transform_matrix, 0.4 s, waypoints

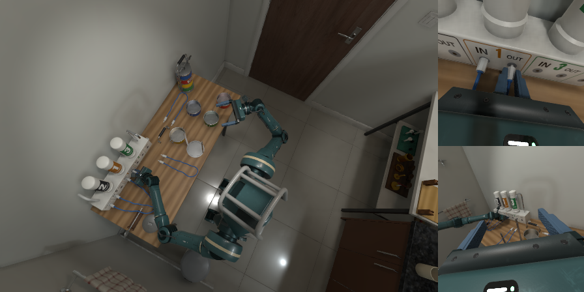R 342 -364 385, 76 65 -7, 65 -76 -1, 110. L 709 104 51, 80 0 -60, -2 -100 -1, 14. Base. Camera 182 92 1375, 9 -28 -95, -90 -44 5
right matrix: 0.059 0.652 0.756 0.342 0.037 -0.759 0.651 -0.364 0.998 -0.011 -0.069 0.385; gripper: 0.110
left matrix: 0.602 -0.015 0.798 0.709 -0.019 -1.000 -0.005 0.104 0.798 -0.012 -0.602 0.051; gripper: 0.014
base: 0.000 0.000 0.000

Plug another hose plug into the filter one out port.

right matrix: 0.061 0.652 0.756 0.344 0.036 -0.759 0.651 -0.364 0.997 -0.012 -0.070 0.384
left matrix: 0.601 -0.011 0.799 0.735 -0.018 -1.000 0.000 0.104 0.799 -0.014 -0.602 0.050; gripper: 0.000
base: 0.000 0.000 0.001
